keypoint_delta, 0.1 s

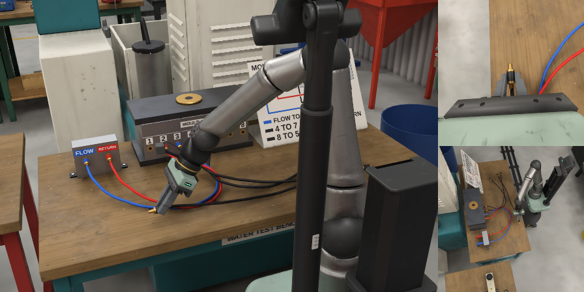R -172 710 1045, -54 82 -19, -33 0 95, 17. Camera 774, -1 46 89, 100 3 0

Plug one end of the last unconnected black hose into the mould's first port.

R500471506486500535503500506
